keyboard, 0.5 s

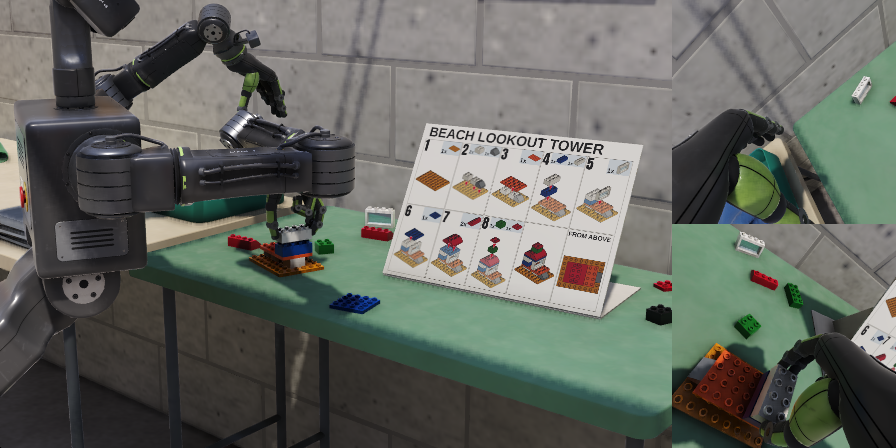R -83 486 1824, 0 100 1, 86 -1 51, 58, tips 15 11 124, 23 84 126, 6 84 125, -10 43 56, -22 42 51. L -161 315 2135, 0 100 0, -72 0 -69, 96, tips 15 12 123, 21 -106 124, 4 -106 125, -13 -107 122, -28 -104 102. Base. Camera 564, 0 25 97, 100 1 0

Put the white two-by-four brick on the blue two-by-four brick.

R> f3 s1 x14
